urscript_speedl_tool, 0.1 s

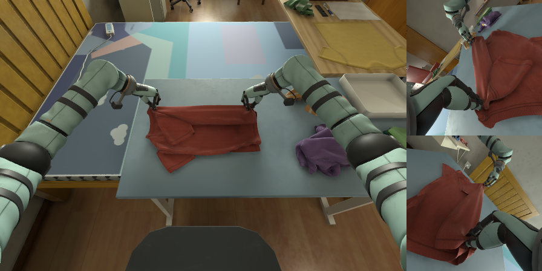R 172 512 465, 0 100 6, -98 -1 21, 0, tips 11 33 106, 18 42 105, 3 42 106. L -187 510 467, 0 100 6, -92 3 -39, 0, tips 10 -36 105, 18 -39 104, 4 -44 107. Base. Head 0 50. Camera 1370, 0 83 55, 100 0 0

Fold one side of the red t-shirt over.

speedl(in_tool([-0.055, 0.013, 0.072, 0.02, -0.01, -0.02]), a=5) # right
rq_move(255) # right
set_thumb([0.000, 0.000, 0.000]) # right
set_index([0.000, 0.000, 0.000]) # right
set_middle([0.000, 0.000, 0.000]) # right
speedl(in_tool([-0.061, -0.027, 0.077, 0.00, 0.00, 0.00]), a=5) # left
rq_move(255) # left
set_thumb([0.000, 0.000, 0.000]) # left
set_index([0.000, 0.000, 0.000]) # left
set_middle([0.000, 0.000, 0.000]) # left
set_base([0.000, 0.000, 0.00])
set_head([0.00, 0.00])
